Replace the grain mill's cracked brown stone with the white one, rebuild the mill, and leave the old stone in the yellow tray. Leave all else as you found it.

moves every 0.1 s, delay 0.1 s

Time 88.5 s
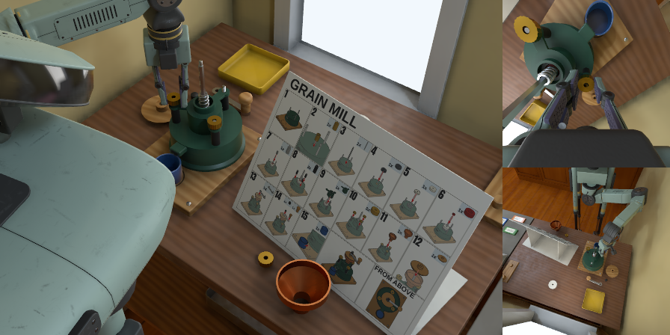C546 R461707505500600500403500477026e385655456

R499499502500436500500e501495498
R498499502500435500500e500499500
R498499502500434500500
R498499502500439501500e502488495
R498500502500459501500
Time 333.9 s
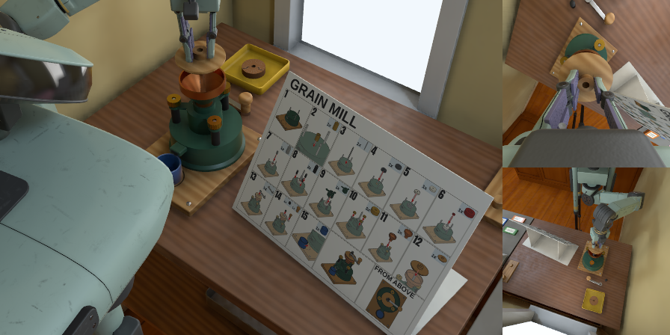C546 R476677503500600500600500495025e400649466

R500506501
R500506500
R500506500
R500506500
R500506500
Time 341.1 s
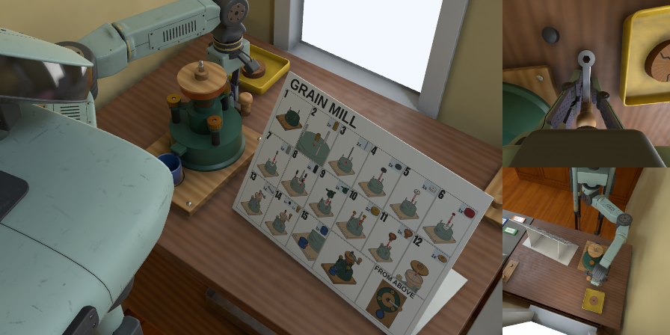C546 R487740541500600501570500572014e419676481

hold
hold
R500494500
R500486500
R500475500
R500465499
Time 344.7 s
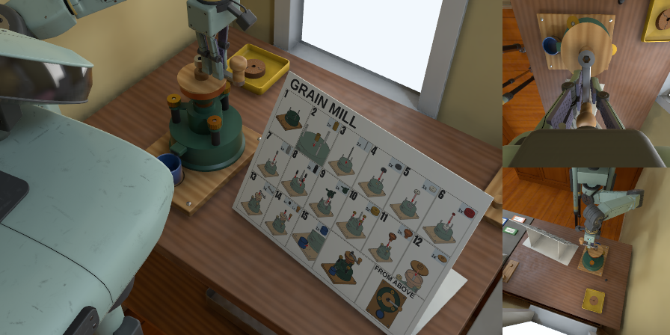C546 R484682496500600500561500579013e403646465

R500505500
R500505500
R500506500
R500505500
R499504500
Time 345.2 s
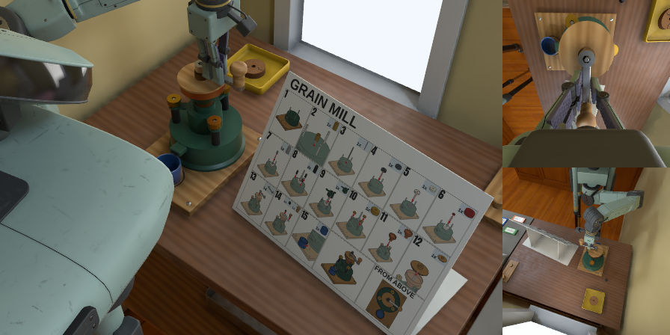C546 R484685496500600500561500579013e402647466

R499502500
hold
hold
R500501500499500500516
hold
hold
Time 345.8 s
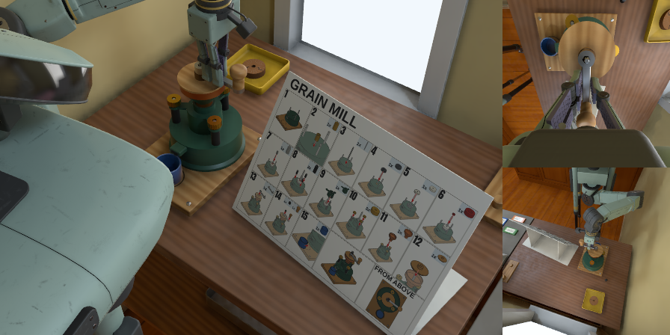C546 R484686496500600500562500579016e402647466

hold
hold
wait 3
R500494500
R500487501500501500503
R499478503500502500500
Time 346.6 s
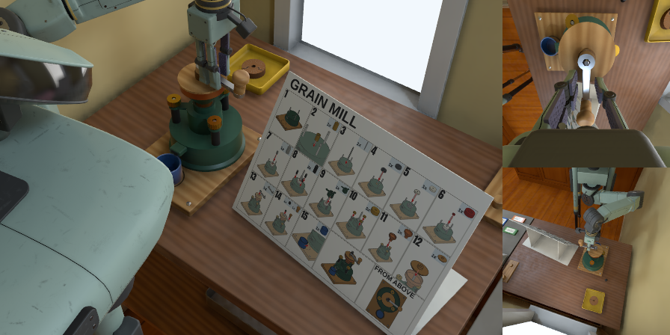C546 R484685496500600500561500579030e402647466

R498475508500504500500
R493482520500508500500
R488493534500514500500
R484504544500518500500
R483510549500521500500
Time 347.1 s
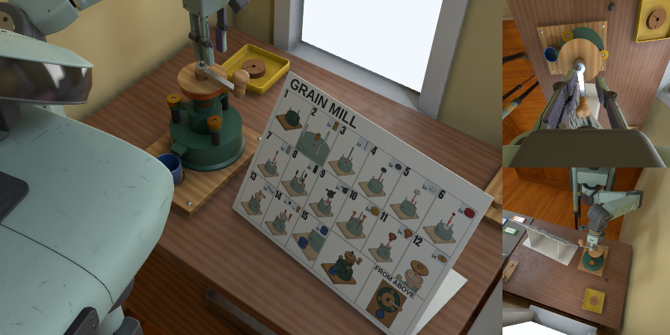C546 R481676504500600500571500571033e405646467

R483517550501521500500
R483522549501521500500
R484528545501519500500
R485534542501518500500
R487541536501516501500
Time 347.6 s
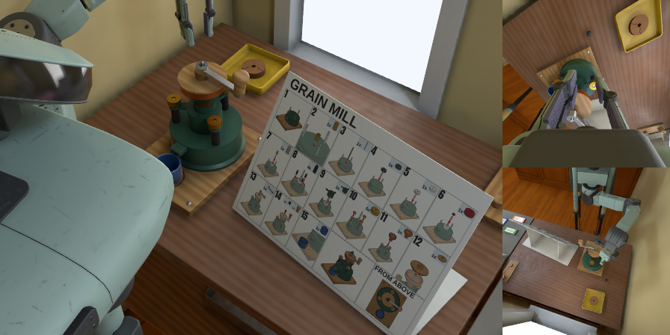C546 R473685528501600499591500541032e409656473

R489547532501514501500e501516506
R492550524502510500500e497513504
R494551518502507500500e495516503
R496553512501505500500
R498550508501503500500
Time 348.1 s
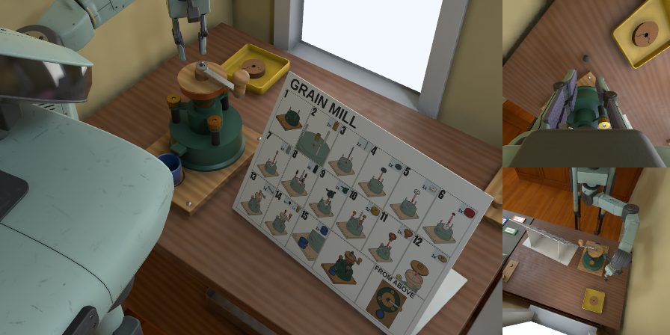C546 R467708543500600499598500521033e410665476

R499538504
R499524501
R500511500
R500506500
hold
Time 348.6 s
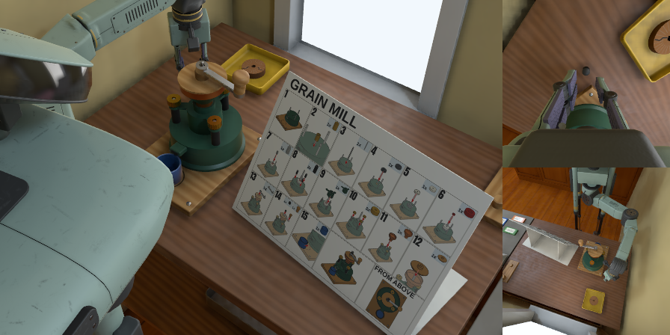C546 R467725545500600500598500518032e408673477

hold
hold
R499508500
R499517500499501500500
R499526500
R501528500
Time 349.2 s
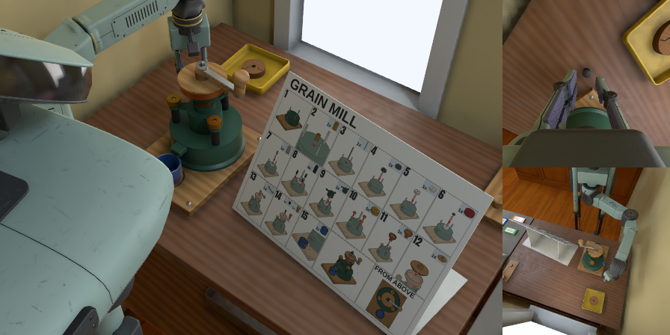C546 R467729545500600500598500518033e407675477

R500525499
R500517500
R500508500
hold
hold
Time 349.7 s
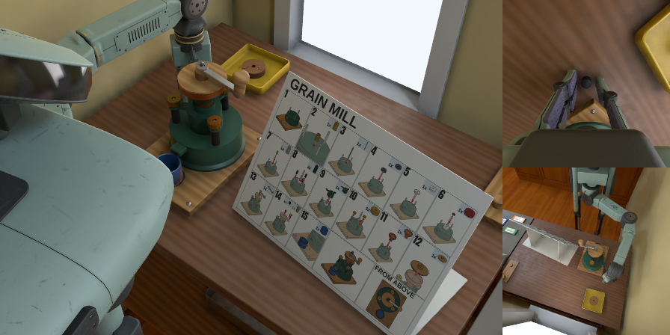C546 R467739545500600499598500518032e407680478

R499500500500500500477
hold
R500500500
hold
hold
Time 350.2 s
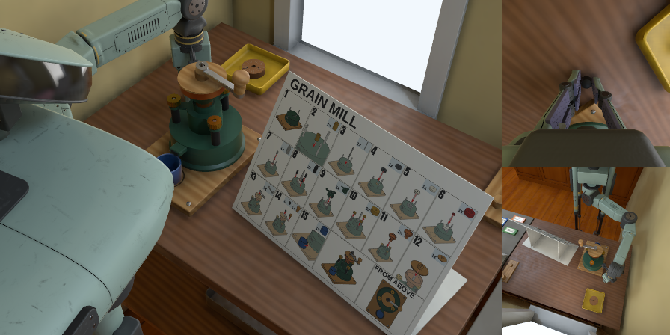C546 R467739545500600499598500517016e407680478

hold
hold
R500500500500500500493
hold
R500500500500500500504
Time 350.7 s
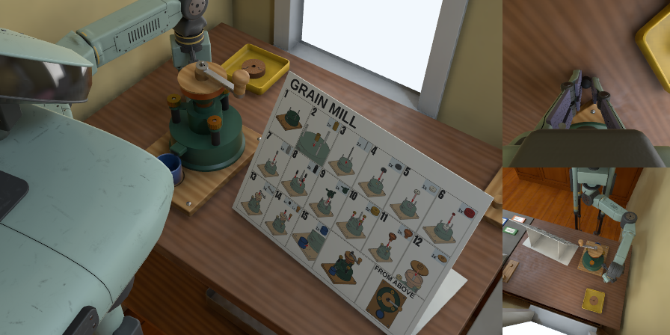C546 R467739545500600499598500518016e407680478

hold
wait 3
R500494500
R500485500
R500473499
R500465498
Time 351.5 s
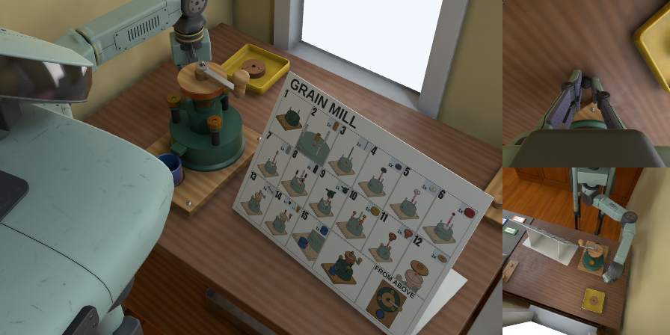C546 R467736545500600499598500518016e407678478

R501455494500501500500
R502448490500502500500
R504444484500503500500
R505446478500503500500
R506450472499504500500
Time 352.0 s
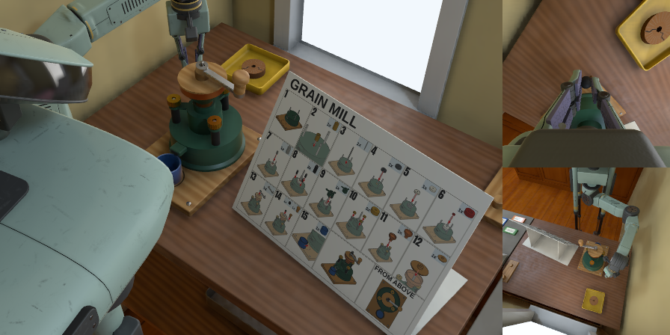C546 R467713541500600500599500515016e407667476

R507453469499505500500
R508456466499506500500
R508457463499506500500
R508457462499506500500
R508457463499506500500
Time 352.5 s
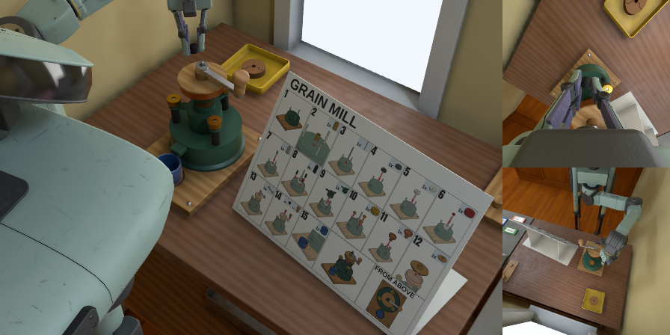C546 R471689525500600500600500507016e404655470

R508458464499506500500
R508460464499506500500
R506469469499505500500
R505482476499504500500
R503498486
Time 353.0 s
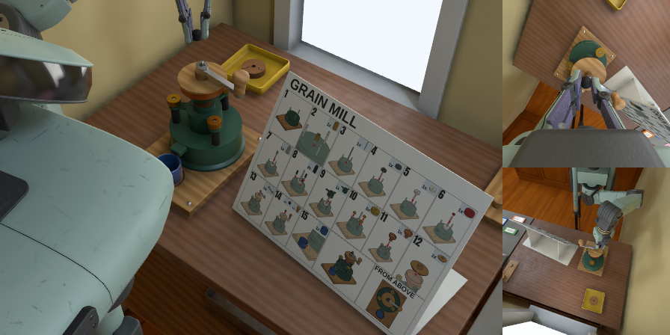C546 R475669507500600500600500496016e403644465

R502508493
R501509498
R501505500
R500501500
hold
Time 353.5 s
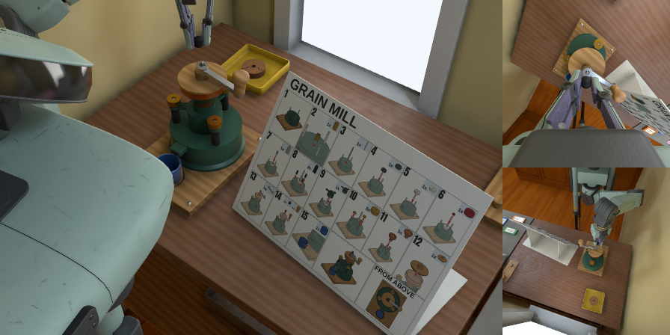C546 R476670503500600499600500495016e402645465

hold
R500501500
R501504500
R501506499
R501506499
R501506499
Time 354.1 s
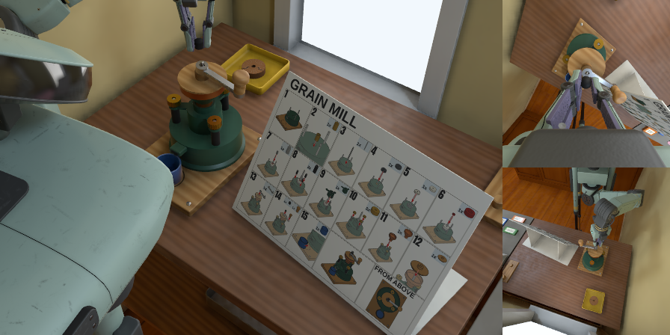C546 R476671503500600499600500495016e402646465

R501506499
R501506500
R501506500
R500506500
R500506500
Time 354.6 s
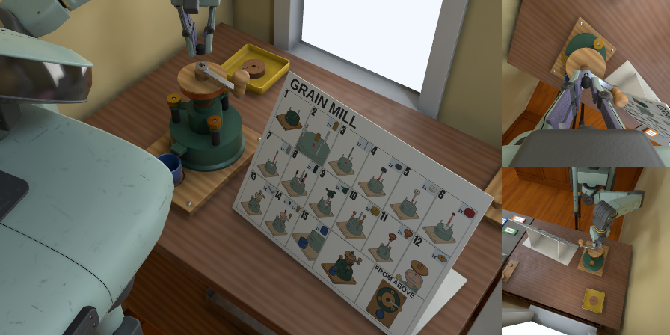C546 R476674502500600499600500495016e401647465

R500506500
R500506500
R499506500
R499506500
R500506500
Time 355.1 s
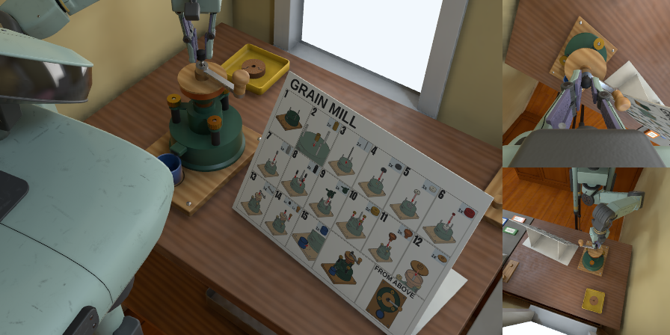C546 R476677502500600499600500495016e400648466

R501506500
R500506500
R500506500
R500506500
R500506500
